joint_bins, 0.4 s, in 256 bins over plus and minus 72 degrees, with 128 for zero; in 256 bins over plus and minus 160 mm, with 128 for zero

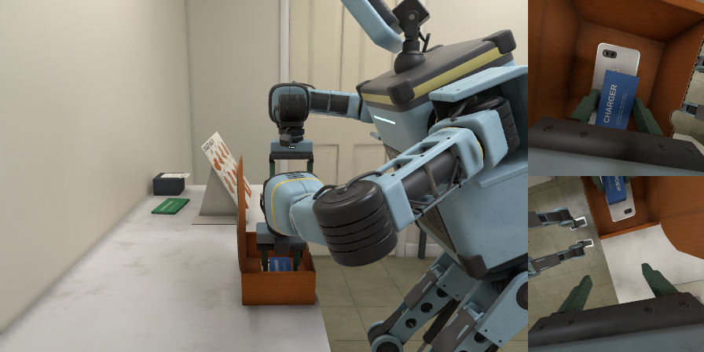R joints 123 31 -93 123 95 -87 2, 381 -91 953, 0 0 -100, 100 0 0, 87. L joints 94 38 -91 115 71 -69 -12, 414 89 790, 0 -26 -97, -100 -3 0, 60. Torso joints 409. Base. Camera 439 957 1223, 1 -97 -23, -100 -1 -1

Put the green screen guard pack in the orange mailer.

128 128 128 128 128 128 128 202 136 130 134 135 137 119 132 140 128 128 128 128
